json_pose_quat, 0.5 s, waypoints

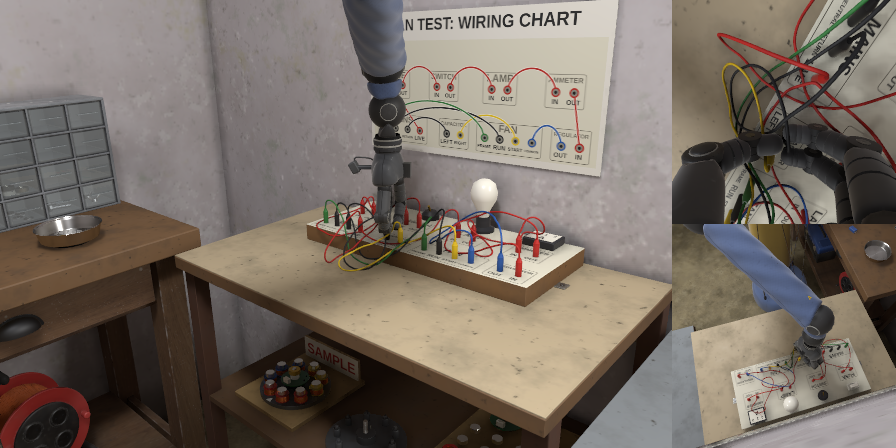R 944 -247 64, 1 0 -100, 94 34 1, 0, tips 0 -13 157, 15 8 157, -15 7 159. Base. Camera -93 -909 496, 75 58 -32, 60 -80 -4
{"arm": {"position": [0.944, -0.247, 0.064], "rotation": [0.002, 0.576, 0.818, 0.003], "gripper": 0.000, "thumb": [0.000, -0.013, 0.157], "index": [0.015, 0.008, 0.157], "middle": [-0.015, 0.007, 0.159]}, "base": [0.000, 0.000, 0.000]}

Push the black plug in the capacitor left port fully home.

{"arm": {"position": [0.945, -0.248, 0.062], "rotation": [0.001, 0.578, 0.816, 0.005], "gripper": 0.032, "thumb": [0.000, -0.031, 0.159], "index": [0.015, 0.024, 0.160], "middle": [-0.015, 0.023, 0.160]}, "base": [0.000, 0.000, -0.001]}
